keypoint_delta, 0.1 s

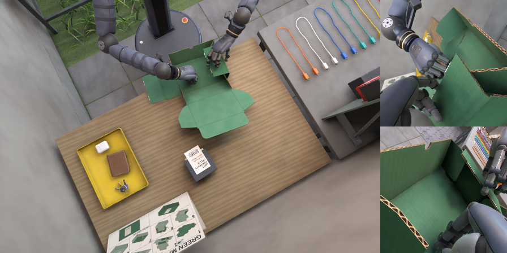R -10 1157 426, 15 97 -17, 87 -5 49, 0, tips 14 41 124, 20 48 125, 5 47 122, -12 47 120, -27 51 109. L 144 1088 493, 13 84 -53, 91 11 39, 54, tips 15 -15 124, 22 -111 120, 4 -57 117, -12 -77 122, -28 -81 109. Base. Camera 1174, 0 99 15, 100 0 0

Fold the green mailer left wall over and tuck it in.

R504517495495500502495501502t505528486i500487493m500498499r500500500l500500500 L508540491500493499532508515t501483497i499531506m500489507r500500500l500500500 B500500500
